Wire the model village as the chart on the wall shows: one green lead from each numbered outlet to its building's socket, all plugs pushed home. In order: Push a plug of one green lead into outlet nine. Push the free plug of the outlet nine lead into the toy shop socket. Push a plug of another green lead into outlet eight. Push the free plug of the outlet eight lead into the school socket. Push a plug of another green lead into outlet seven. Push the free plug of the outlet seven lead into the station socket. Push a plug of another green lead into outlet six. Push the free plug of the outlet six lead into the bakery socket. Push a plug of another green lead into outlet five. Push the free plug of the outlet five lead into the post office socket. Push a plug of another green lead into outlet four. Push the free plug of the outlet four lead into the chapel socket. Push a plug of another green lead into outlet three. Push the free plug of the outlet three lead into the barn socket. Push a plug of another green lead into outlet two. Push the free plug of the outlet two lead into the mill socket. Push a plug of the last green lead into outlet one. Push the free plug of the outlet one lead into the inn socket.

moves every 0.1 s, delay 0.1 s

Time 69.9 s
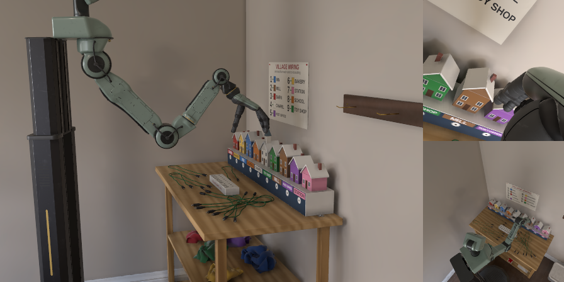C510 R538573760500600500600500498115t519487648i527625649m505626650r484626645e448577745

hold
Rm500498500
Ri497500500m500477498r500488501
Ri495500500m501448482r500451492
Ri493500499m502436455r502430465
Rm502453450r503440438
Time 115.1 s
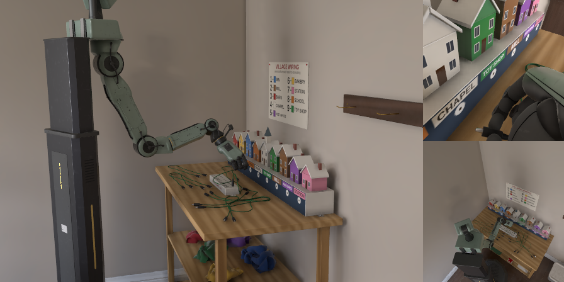C510 R537632813535589530542513410000t521541628i525565631m508554575r487551567e421595790

R522499447501515503500t504519490i503482488
R524505450501513502500
R525511457501511502500
R522518475
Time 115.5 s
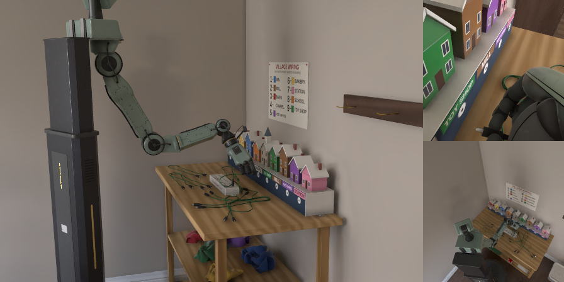C510 R547634790537589525523518404000t521541628i526564631m508554575r487551567e431591785

R516522493500502500500
R509517502
R505508503
hold
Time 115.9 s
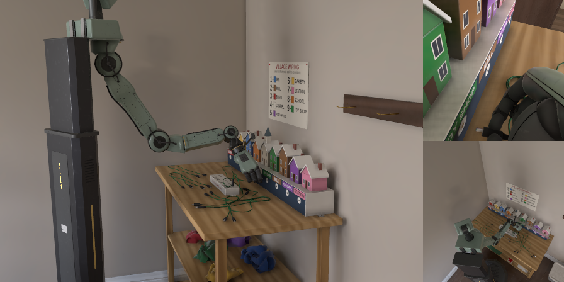C510 R552641789537589525521518404000t521541628i526564631m508554575r487551567e436588785

Rt504515493i502486491r500501500
Rt504511495i501490494m500500499r500501499
Rt504508497i501492496
hold
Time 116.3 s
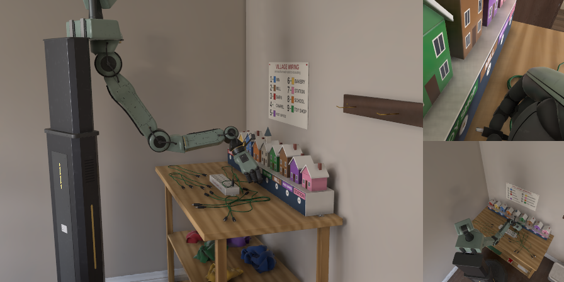C510 R552641789538589525521518404000t522541628i525565631m508554575r487552566e436588785

Ri502492495m500500501
hold
hold
hold
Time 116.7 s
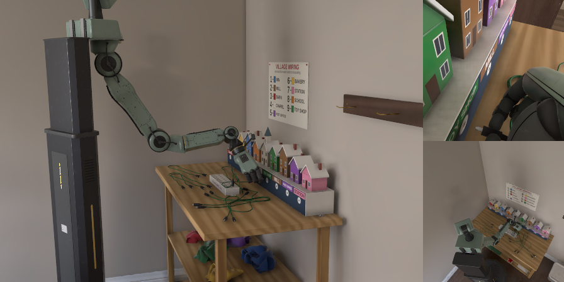C510 R552641789538589525521518404000t522541628i526565631m508554575r487552566e436588785

hold
Rt502509496i501491495r500499501
hold
hold
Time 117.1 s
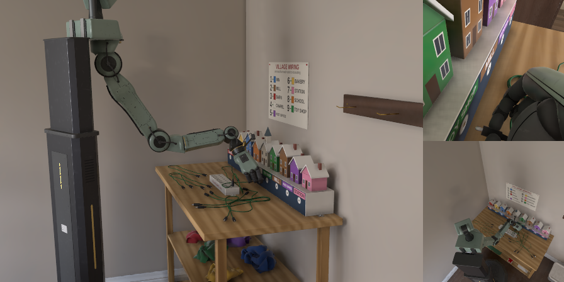C510 R552641789538589525521518404000t522541628i526565631m508555575r487552567e436588785

R504503501499502501500
R508505502499503501500
R509503503500502500500t501510496i501490494
R507501502t501509497i501491495
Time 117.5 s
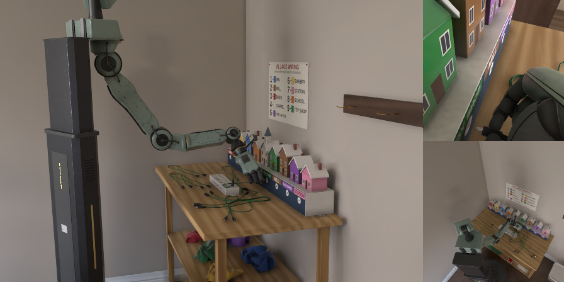C510 R555643789538590523518517403000t522541628i525565631m508555575r487551567e439586787

R506499501t502509496
R505499501
R504499501
R504498502
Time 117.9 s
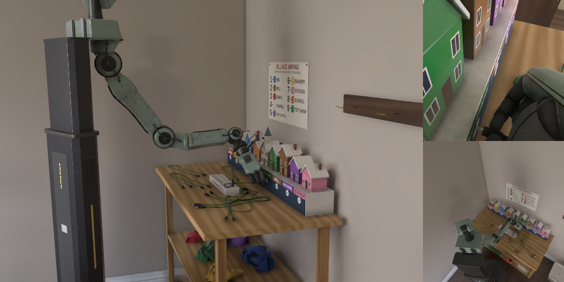C510 R557642790538590523518517403000t522541628i525565631m508555575r487551567e442584787

Rt502511495i502489493
Rt503513494i503488492
Rt503515493i503486491
R502499501t503516492i503484490
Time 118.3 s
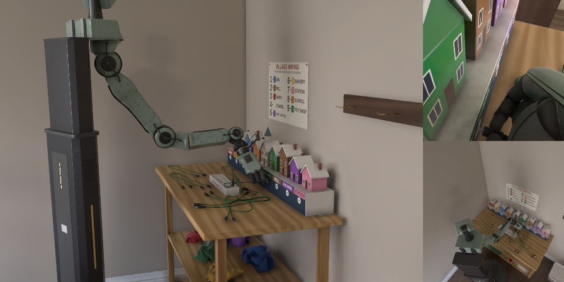C510 R557642790538590523518517403000t521541628i525565631m508555575r487551567e442584787

Rt504519491i504482488
R503498502
R503497502
R505497502
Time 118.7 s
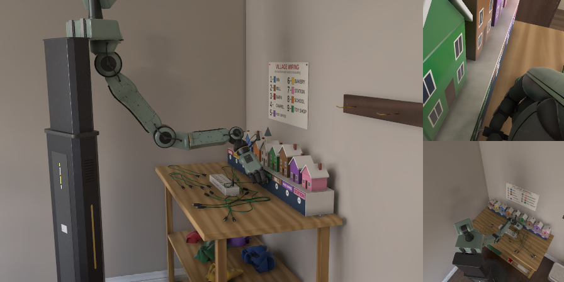C510 R557642790538590523518517403000t521542628i525565631m508555575r487551567e442584787

R507497503
R509496504
R510496505
R511497506
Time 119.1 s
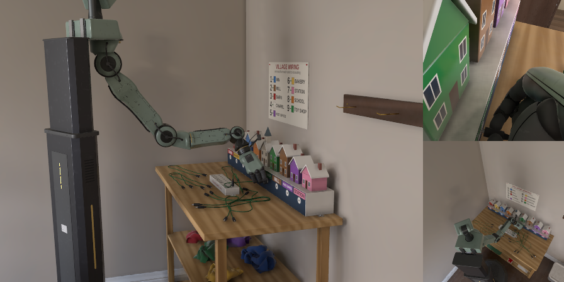C510 R559642790538590523518517403000t520542628i525565631m508555575r487551567e444582788

R511497506
R510496505
hold
hold
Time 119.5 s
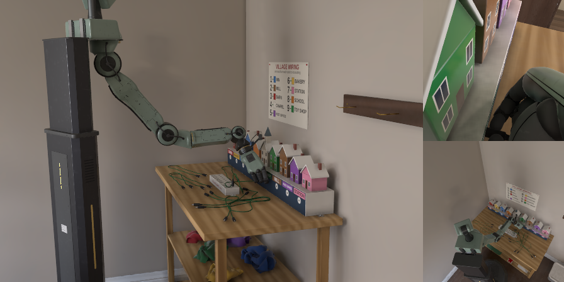C510 R559642790537590523518517403000t518542628i525565630m508555575r487551567e445581788

R504497503t503509496i502490495
R500497502t501500500i500499500
R499498502t500499500i500500499
Ri500500499
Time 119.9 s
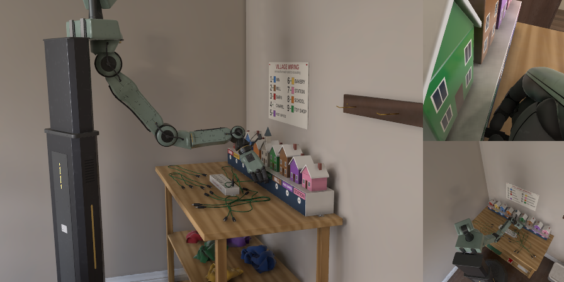C510 R559641791538590523518517403000t519541628i524567632m508555575r487551567e444583788

Rt500499500i500500499
R500499501i500500499
R499497500t500495500i500503499m500500501r500500501
R498493499t502491502i499510499m500499506r500498506
R493484496t502489502i498515499m500499507r500497508
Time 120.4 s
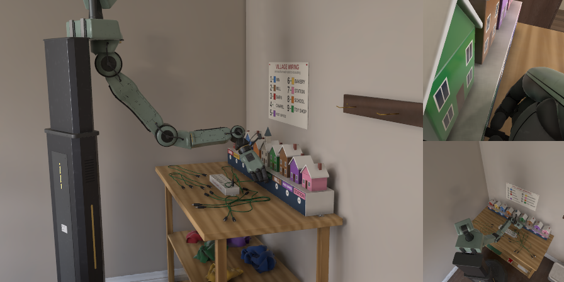C510 R559640791538590523518517403005t519538628i524570630m508554576r487551568e444583788

R487476496t502489502i498514500m500500507r500497508
R480474509499495500500t502493500i499507500m500500507r500499506
R473477526497489500500t502498499m500499506r500500504
R469487540496485500500m500499505
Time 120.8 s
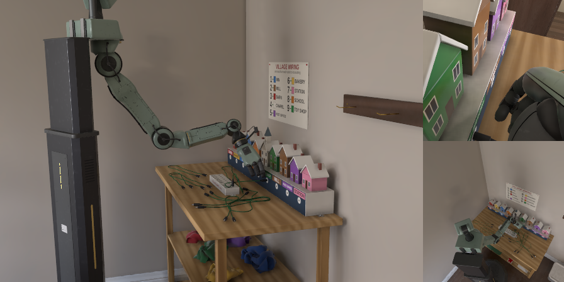C510 R552630793537590524524516404024t521526630i522585630m508553586r487548577e435588788

R468497549495482499500t500502499r500500502
R467502550495480499500r500500501
R465503549495480499500
R463504547495480499500
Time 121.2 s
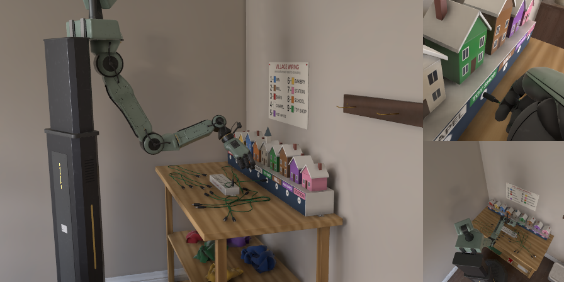C510 R538628814531591526549508413022t522528629i522585630m508553589r487548580e422594791

R462506544495480499500
R467512535496483498500
R475517525497487499500
R486516513499493500500
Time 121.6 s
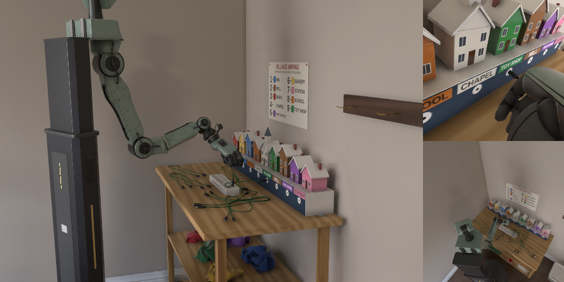C510 R523632831526593526570500429021t522528629i522585630m508553589r487548580e411598791

R496512504
R500506500
hold
hold
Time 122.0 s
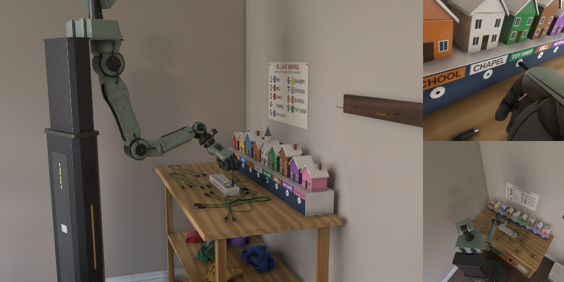C510 R521636833525593527573500431021t522528629i522585630m508553589r487548580e409598790

R505505502500499500500
R511512506
R518519510501499500500
R522524512501499499500
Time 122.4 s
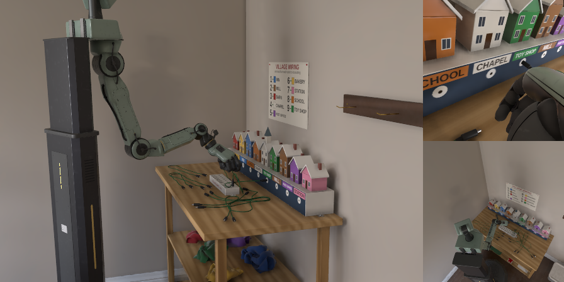C510 R524640835525593527574500432021t522528629i522585630m508553589r487548580e413597792

R517526509
R509524505
R504517502
R501509501
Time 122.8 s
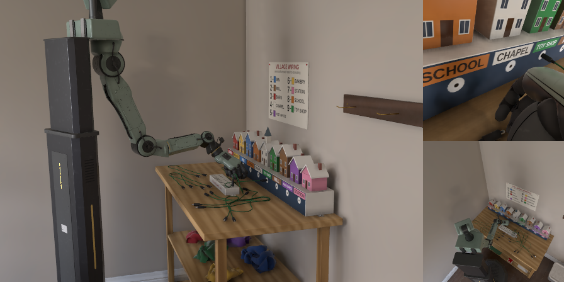C510 R530651839525593528574500433021t522528629i522585630m508553589r487548580e418595795

R500503500
R500501500
hold
hold
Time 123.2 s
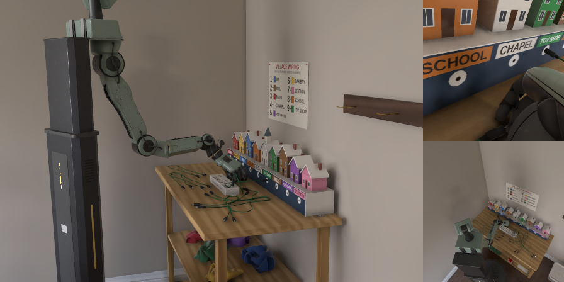C510 R531652839525593528574500433021t522528629i522585630m508553589r487548580e418595795

hold
hold
Rt500501500i500499500
R500501500t500504500i500495500
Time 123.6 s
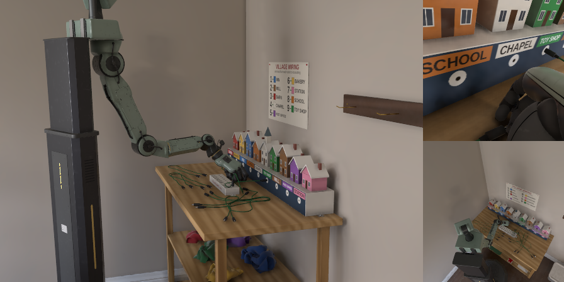C510 R531652839525593528574500433021t522528629i522584630m508553589r487548580e418595795

hold
Rt500504500i500495500
Rt500503500i501495500
Ri501495500
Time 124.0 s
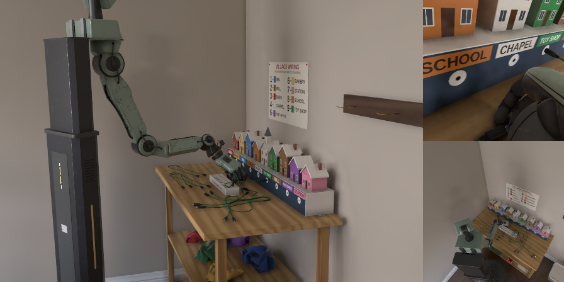C510 R530652839525593528574500433014t523532629i523578630m508553589r487548580e418595795

Rt500502500i501495500
Rt499503500i500495500
Rt499504500i500495500
Rt499504500i500495500
